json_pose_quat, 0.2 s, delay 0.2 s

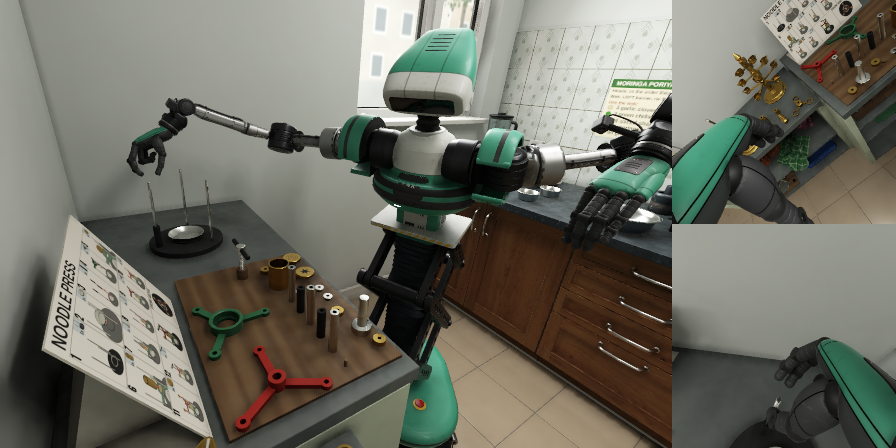R 514 -649 267, 26 31 -91, 77 -63 0, 32, tips 15 24 124, 24 70 125, 6 70 125, -10 41 66, -21 39 60. L 322 411 321, 1 0 -100, -87 50 -1, 96, tips 15 12 123, 21 -106 124, 4 -106 125, -13 -107 122, -28 -104 102. Base. Camera 1003 339 539, -77 -51 -39, -57 82 5
{"right": {"position": [0.514, -0.649, 0.267], "rotation": [0.088, -0.884, -0.419, -0.188], "gripper": 0.032, "thumb": [0.015, 0.024, 0.124], "index": [0.024, 0.070, 0.125], "middle": [0.006, 0.070, 0.125], "ring": [-0.010, 0.041, 0.066], "little": [-0.021, 0.039, 0.060]}, "left": {"position": [0.322, 0.411, 0.321], "rotation": [0.003, -0.501, 0.865, -0.002], "gripper": 0.096, "thumb": [0.015, 0.012, 0.123], "index": [0.021, -0.106, 0.124], "middle": [0.004, -0.106, 0.125], "ring": [-0.013, -0.107, 0.122], "little": [-0.028, -0.104, 0.102]}, "base": [0.000, 0.000, 0.000]}

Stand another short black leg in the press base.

{"right": {"position": [0.513, -0.558, 0.268], "rotation": [0.085, -0.862, -0.476, -0.155], "thumb": [0.015, 0.023, 0.124], "middle": [0.007, 0.070, 0.125]}}
